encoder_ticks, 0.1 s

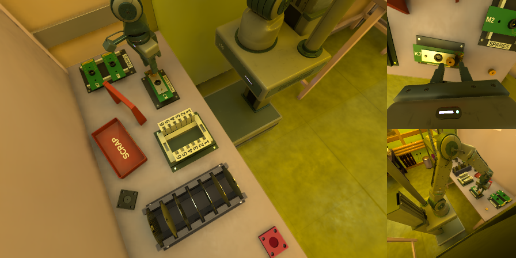R joints -14 22 -22 118 11 43 150, 486 -37 939, -1 -1 -100, 26 -97 1, 36. Torso joints 506. Base. Camera 546 428 1440, -15 -35 -93, -88 47 -4
1886,2296,1794,3390,2172,2532,3760,36,506,0,0,2048

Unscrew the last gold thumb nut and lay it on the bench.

1887,2298,1794,3393,2186,2526,3774,36,506,0,0,2048
